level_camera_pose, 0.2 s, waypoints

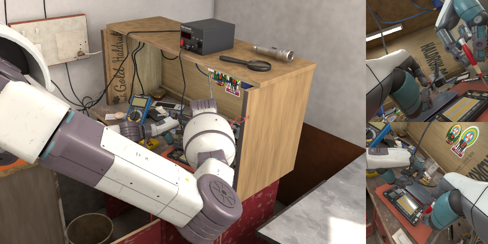R 84 732 1163, -4 100 5, 28 -4 96, 0, tips 22 44 153, 24 70 155, 9 56 79. L 44 765 1285, 73 65 21, -57 75 -34, 0, tips 24 -45 133, 27 -72 136, 9 -54 92. Base. Camera 1592, 1 47 88, 100 -3 0
R521683541496600505528496596000t500500500i500500500m500500500 L511691571573565521443575466000t500500500i500500500m500500500 B500500500

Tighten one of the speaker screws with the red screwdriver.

R520684541495600506529496596000t502513496i502487495 Lm500500499
